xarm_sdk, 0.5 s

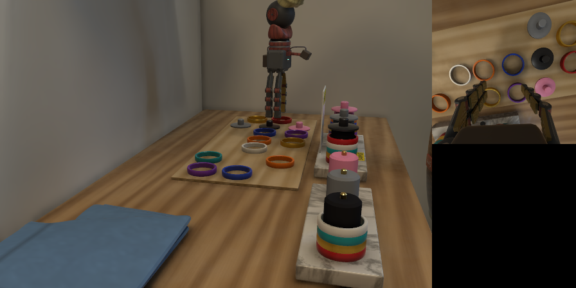R 561 -318 99, 0 1 -100, -24 -97 -1, 84. Base. Camera 505 1030 372, 17 -95 -27, -98 -18 -1
arm.set_servo_cartesian([560.7, -317.7, 99.3, -179.3, 0.3, -13.9])
arm.set_gripper_position(543)
base.move(0.0, 0.0, 0.0)

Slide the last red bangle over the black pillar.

arm.set_servo_cartesian([560.1, -468.3, 78.6, -180.1, 0.1, -15.5])
base.move(0.0, -0.1, 0.0)
